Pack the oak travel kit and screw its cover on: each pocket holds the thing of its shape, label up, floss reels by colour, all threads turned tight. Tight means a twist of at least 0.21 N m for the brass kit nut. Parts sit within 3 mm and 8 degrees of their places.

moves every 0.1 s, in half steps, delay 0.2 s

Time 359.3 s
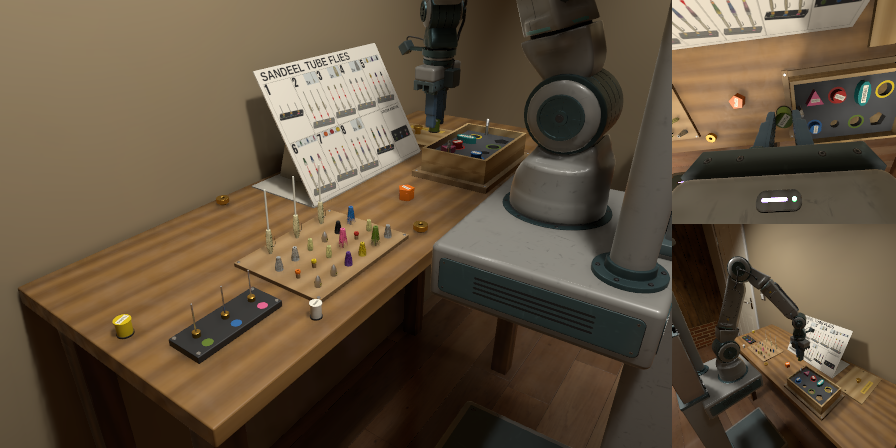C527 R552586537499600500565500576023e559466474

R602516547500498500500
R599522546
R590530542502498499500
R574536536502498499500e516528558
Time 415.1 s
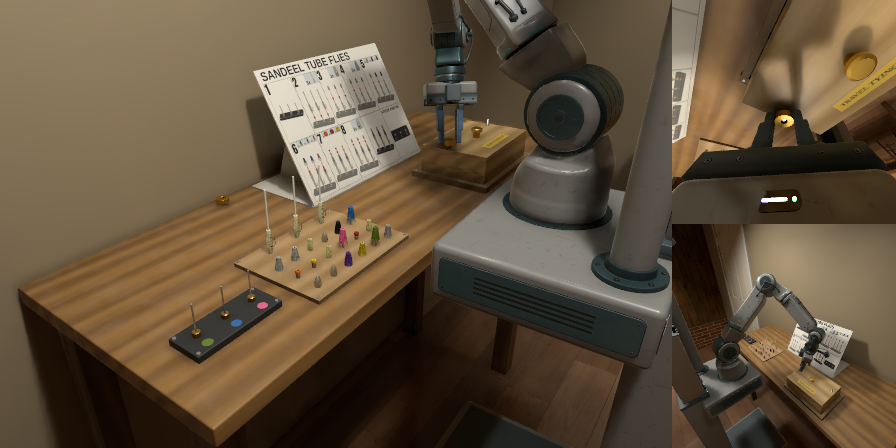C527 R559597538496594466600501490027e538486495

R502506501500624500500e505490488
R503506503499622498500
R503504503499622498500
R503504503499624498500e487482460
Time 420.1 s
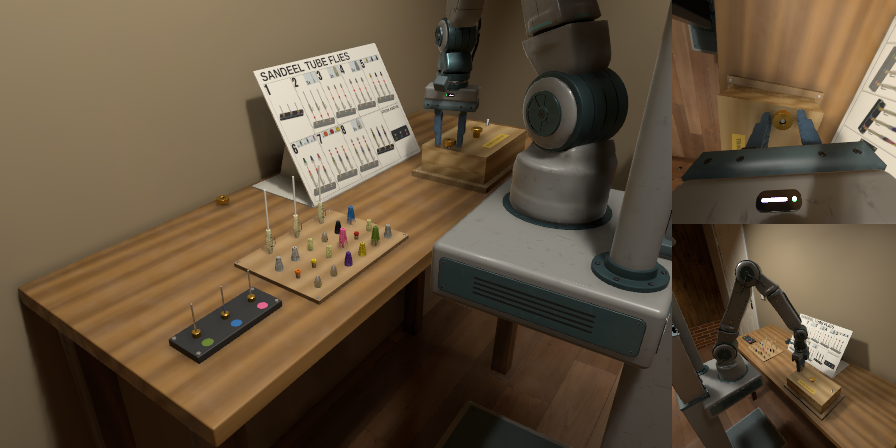C527 R559598538500600500407500538037e568469487

hold
R500500500500508500500
R500500500500546500500
R500500500500588500500e473502493
R500500500500612500500
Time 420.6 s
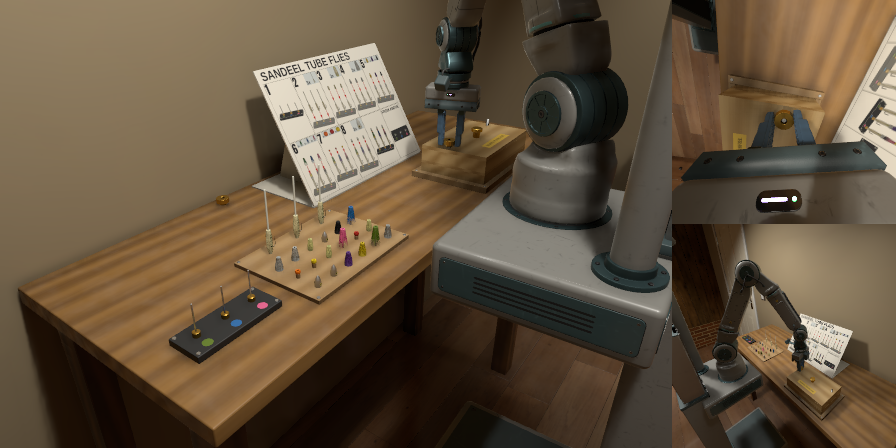C527 R559598538500600500408500539027e568469486

R502500499500618500500
R502500499501618502500
R502500499501618502500
R502500499500618500500e461508492
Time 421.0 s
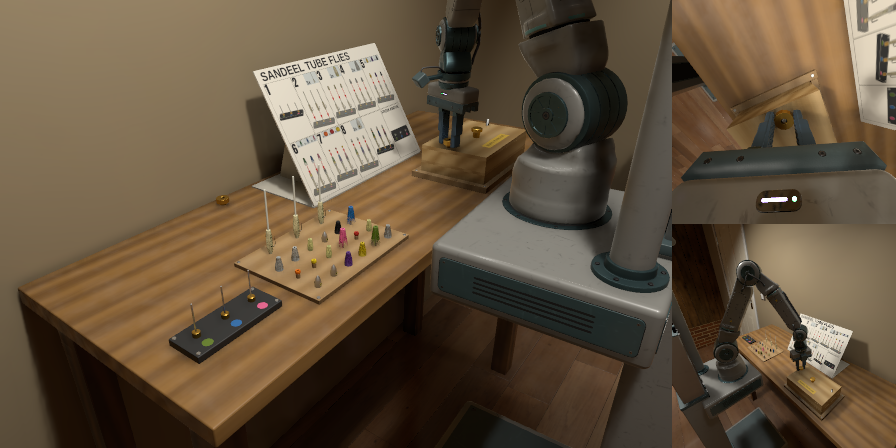C527 R559598538500600500464500593027e561470485

R502500499500618500500
R500500500500616500500
R500500500500616500500
R500500500500616500500
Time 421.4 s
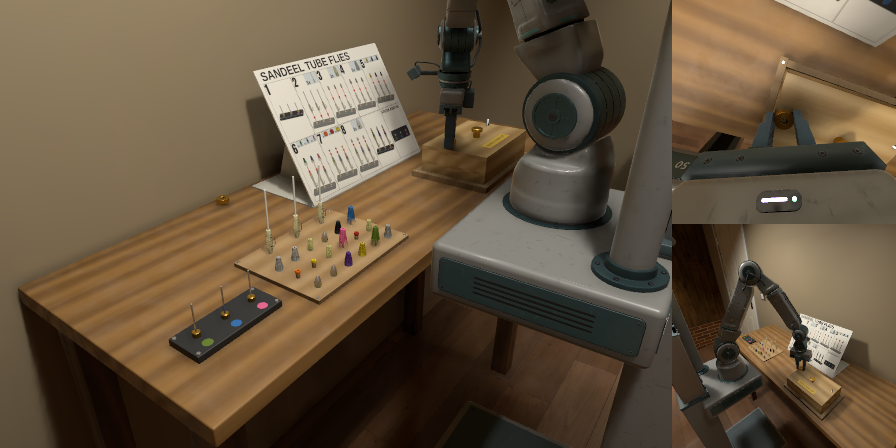C527 R559598538500600500535500594027e555471484

R499500498500618500500e452516490
R499500498500618500500
R499500498500618500500
R499500498500616500500
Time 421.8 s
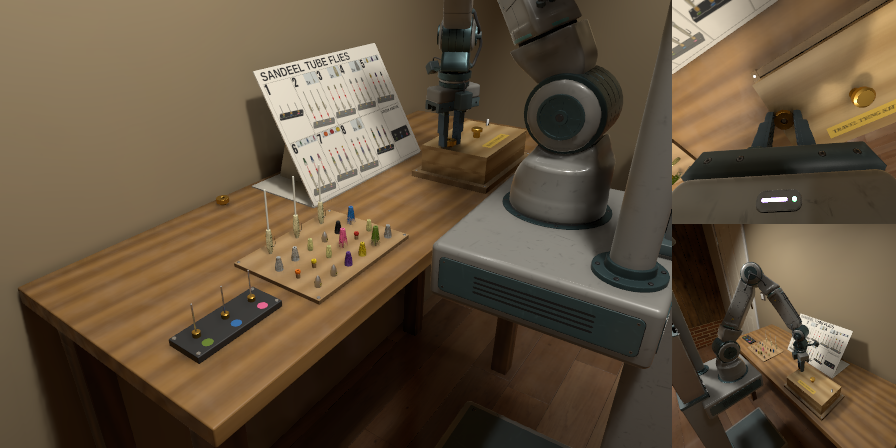C527 R559598538500600500593500538027e548473482

R499500498500616500500e447526489
R498500499500616500500
R498500499500618500500
R498500501502618501500
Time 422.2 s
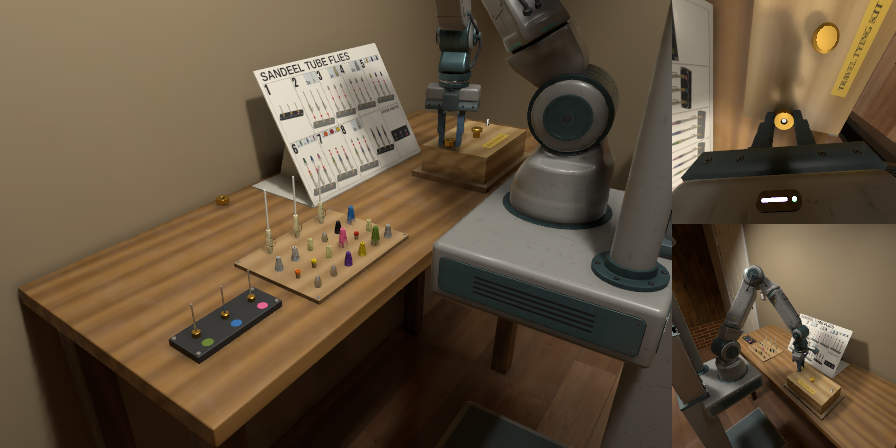C527 R559598538500600500586500449027e535479479

R498500501502618501500e445538490
R498500501501616502500
R498500501501616502500
R498500501502618499500
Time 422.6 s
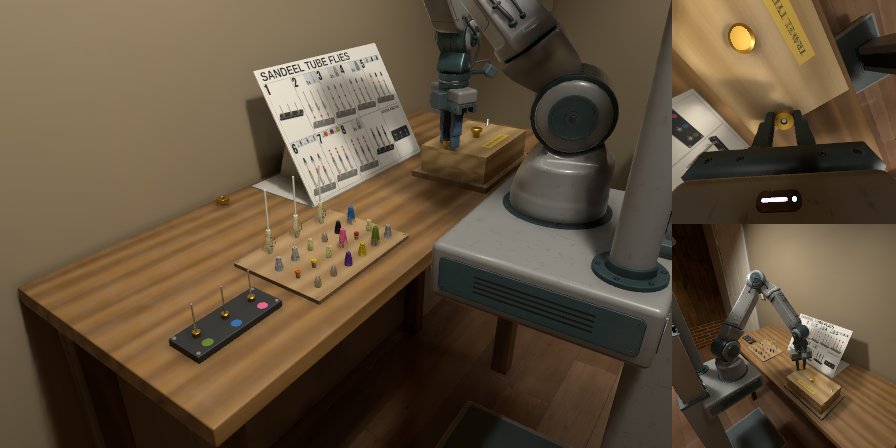C527 R559599538500600500520500402027e524487478

R498500501502618499500e452548492
R498500501502618499500
R498500501502610501510
R500500500502572501500
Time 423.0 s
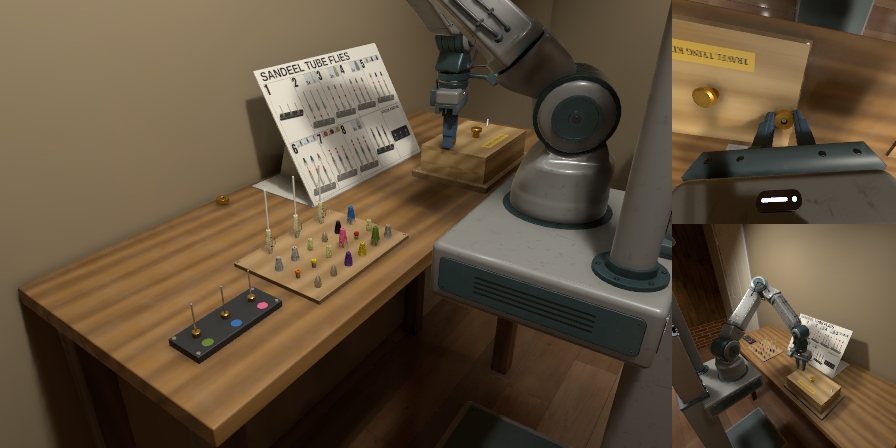C527 R559599538500600499450500413027e517493476

hold
R502502499
R502502499499492498500
R500500500499454498500e509490502
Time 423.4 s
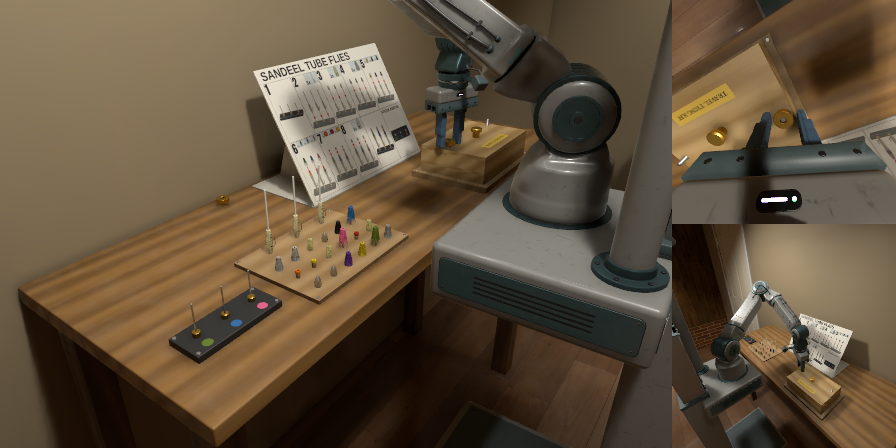C527 R559599538500600500414500450037e512498476

R500500500499412498500
R501500502500388500500
R502500501498382501500
R502498499498382501500e545458506
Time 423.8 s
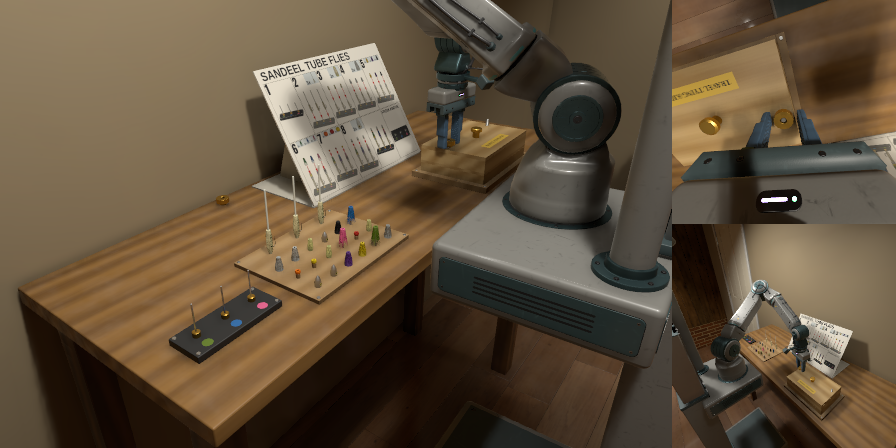C527 R558599538500600500432500426037e514496476

R500498500499382498500
R500500500499384498500
R500500500500384500500
R502500499500384500500e552464509
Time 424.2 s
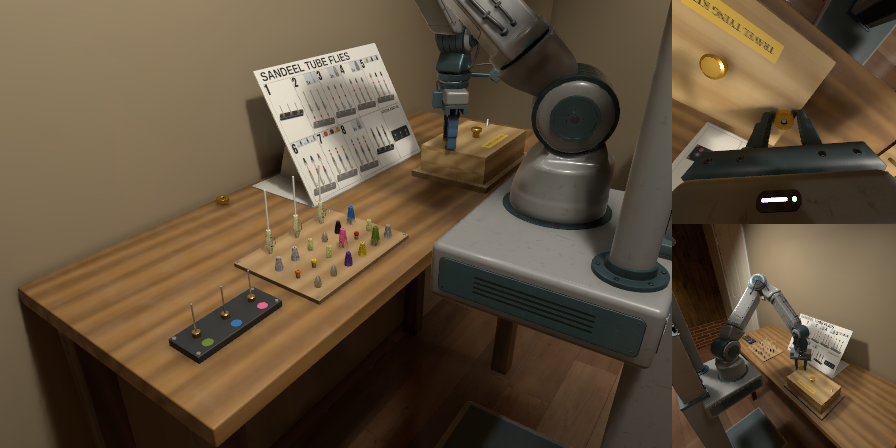C527 R559599538500600500519500402037e526485478

R502498499500382500500
R500498500499382498500
R501498502499382498500
R500500500499384498500e544480509
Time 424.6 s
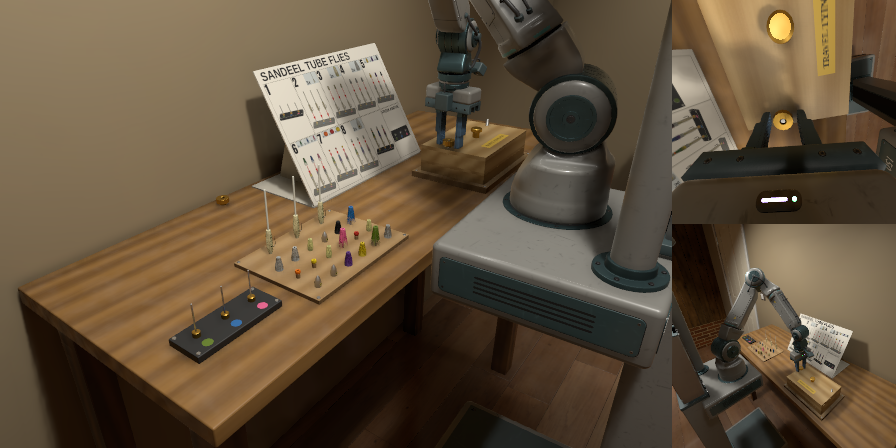C527 R559599538500600500579500438037e534479479

R500500500498384501500
R499500498498384501500
R502498499500382500500
R501500498500382500500e537488507
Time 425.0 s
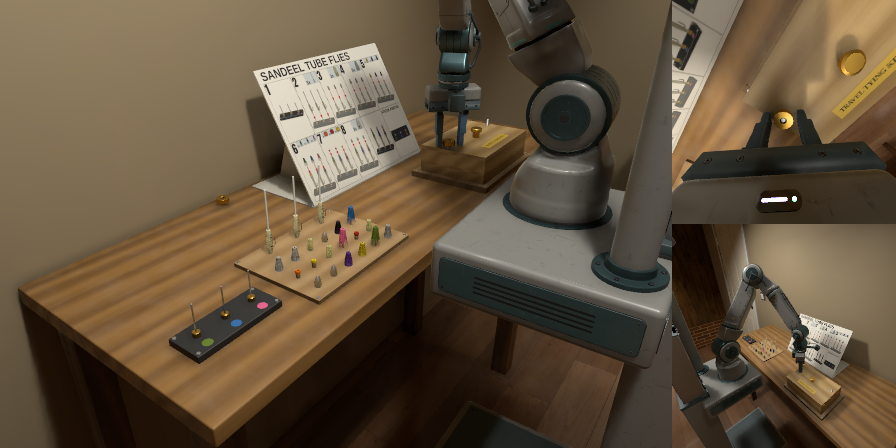C527 R559599538500600500597500526037e547474482

R500500500499382498500
R498500501499384498500
R500500500500384500500
R502500499500384500500
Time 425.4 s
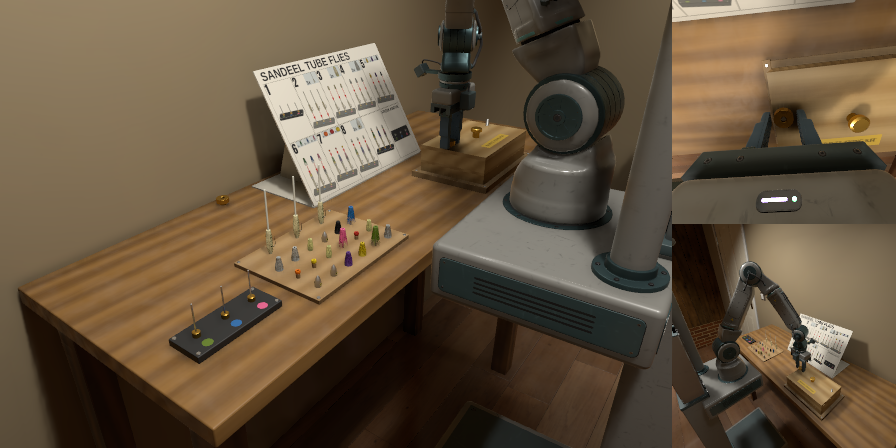C527 R559599538500600500546500589037e554471483

R502500499500382500500
R500500500500382500500
R500498500500384500500e526496505
R500498500500384500500
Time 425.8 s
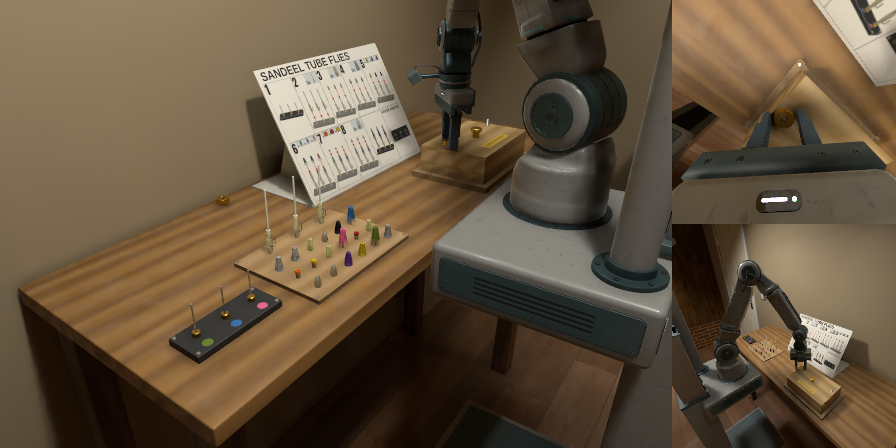C527 R559599538500600500476500597037e561470485

R498500501500390500500
R500500500500428500500
hold
R499500498500496500500
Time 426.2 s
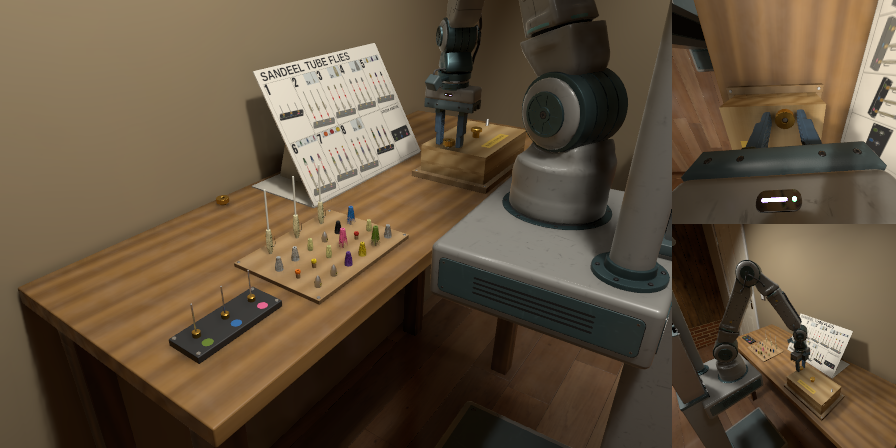C527 R559598538500600500413500549037e566469486

hold
hold
R498500501
R496500501500500500463
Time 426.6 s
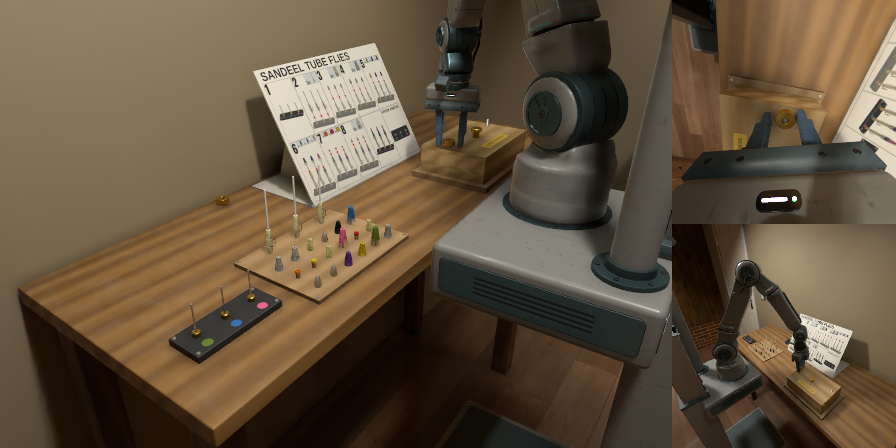C527 R559598538500600500407500538037e567469486

hold
hold
hold
R500500500500508500500
R500500500500546500500
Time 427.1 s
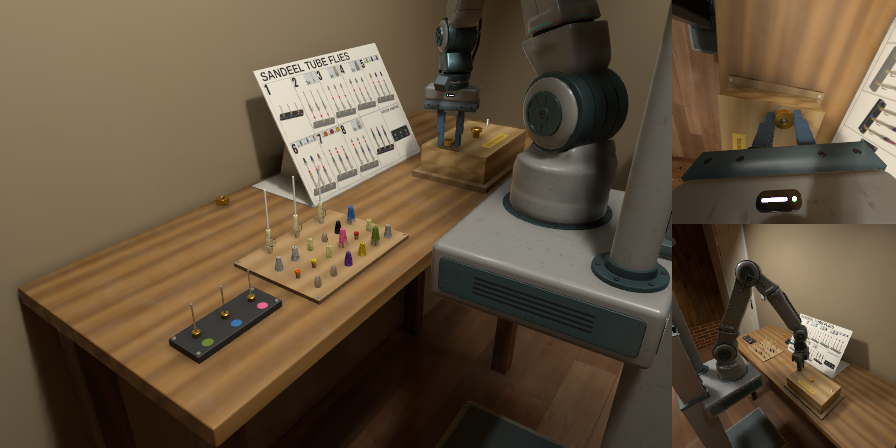C527 R559598538500600500407500538026e567469487

R500500500500588500500
R500500500500612500500
R500500500500618500500
R500500500500618500500e462506492
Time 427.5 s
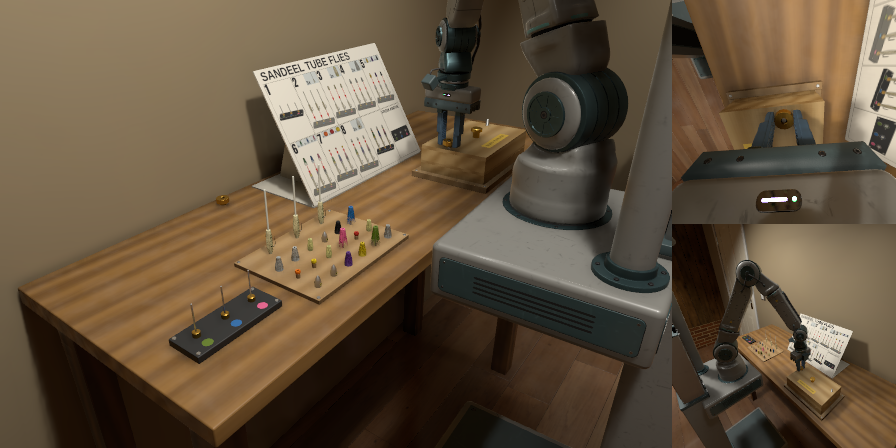C527 R559598538500600500430500571026e565469486

R500500500500618500500
R500500500500618500500
R500500500500618500500
R500500500502616499500
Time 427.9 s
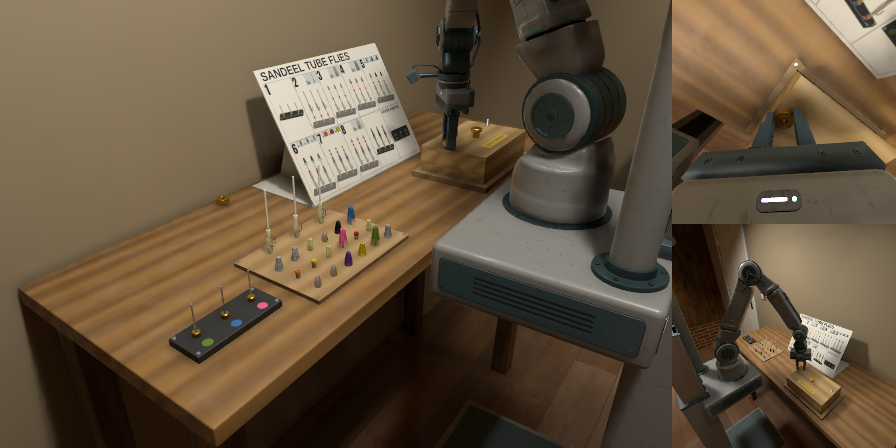C527 R559598538500600500505500600026e558470484

R500500500502616499500e458512489
R500500500501618502500
R500500500500618500500
R500500500500618500500e452518490
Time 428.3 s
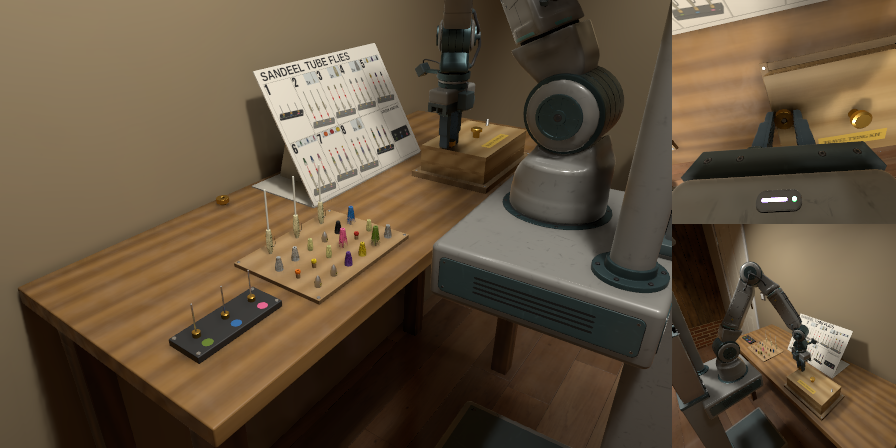C527 R559599538500600500583500556026e549473482

R498500501500618500500
R498500501502618499500
R498500501502616499500
R498500501502616501500e447528489
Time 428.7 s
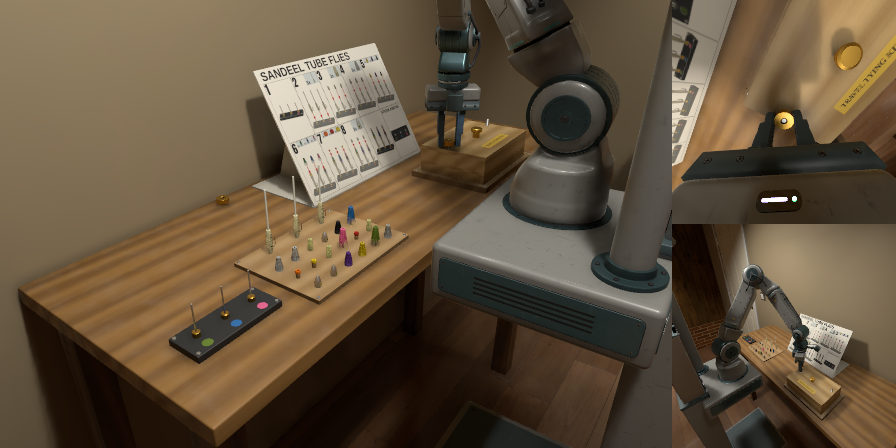C527 R559599538500600500597500476026e539477480

R498500501501618502500
R498500501500618500500
R498500501500618500500
R498500501502616501500e448540491
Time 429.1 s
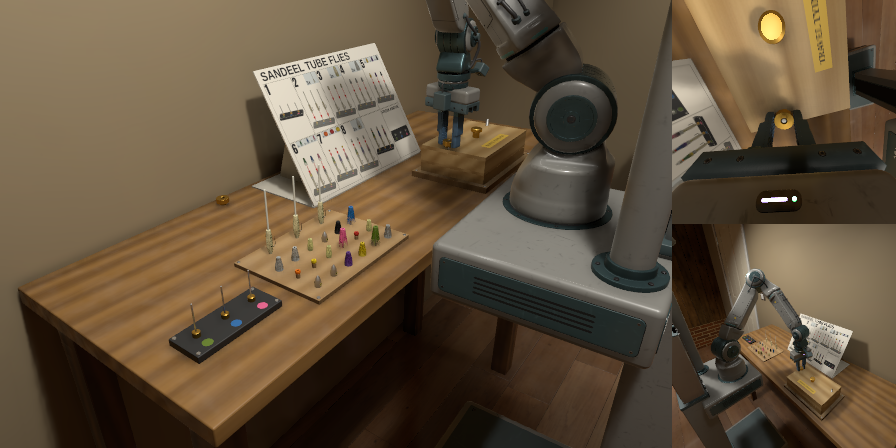C527 R559599538500600500548500412026e529483478

R498500501502616501500
R498500501502618501500
R498500501502618499500
R498502501502618499500e457548493
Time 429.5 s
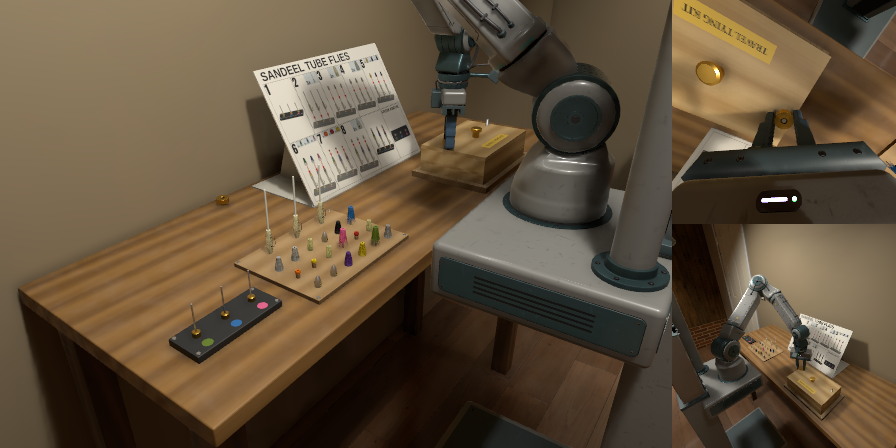C527 R559599538500600500479500402026e521489477

R498502501502610499510
R498500501502572501500
hold
R502500499500504500500
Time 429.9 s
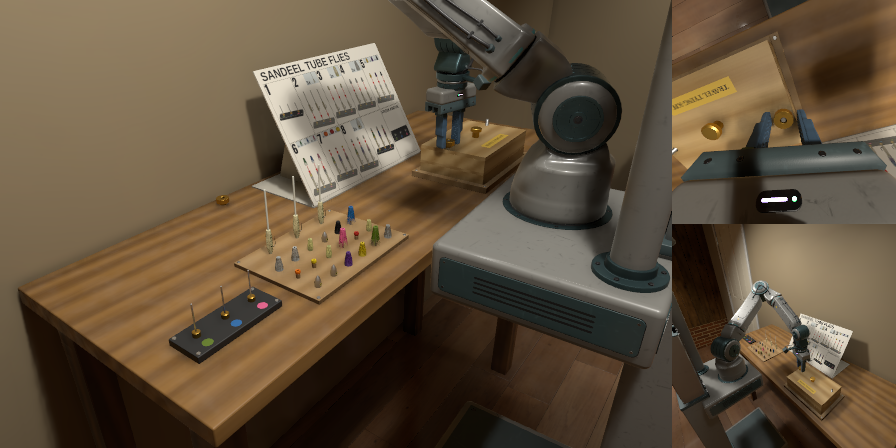C527 R558599538500600500414500449036e512499476

R502502499499492498500
R500502500499454498500e511488501
R501500498500412500500
R502498499498388501500e536458505
